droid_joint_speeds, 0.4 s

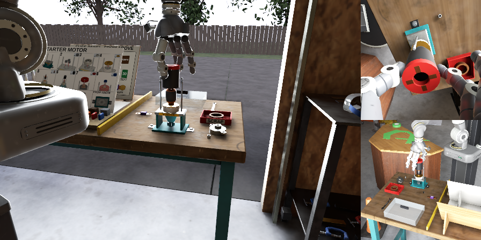R joints 25 12 20 115 -22 64 -21, 509 -60 209, 0 0 -100, 100 1 0, 50, tips 0 -38 176, 30 94 176, 0 35 178, -30 95 176. Torso joints 787. Base. Camera -167 -529 329, 79 50 -34, 54 -84 1

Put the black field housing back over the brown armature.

[0.10, 0.15, 0.13, 0.10, -0.04, -0.27, 0.19, 0.77, 0.000, 0.000, 0.000, 0.000, 0.000, 0.000, 0.000, 0.000, 0.000, 0.000, 0.000, 0.000, 0.000, 0.000, 0.000, 0.000]
